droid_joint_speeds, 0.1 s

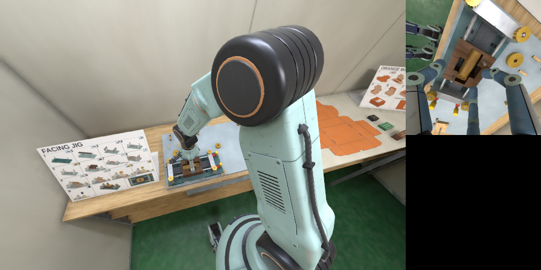R joints -25 24 121 -8 27 32, 375 177 107, 4 1 -100, 100 0 4, 61, tips 0 -65 147, 23 13 146, -22 13 146. Torso joints 290. Base. Camera 44 192 734, 59 -15 -79, -24 -97 0

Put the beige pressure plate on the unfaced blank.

[0.08, -0.09, 0.05, 0.04, 0.03, -0.12, 0.50, 0.000, 0.000, 0.000, 0.020, 0.012, 0.003, -0.022, 0.012, 0.003, 0.000, 0.000, 0.000, 0.00]
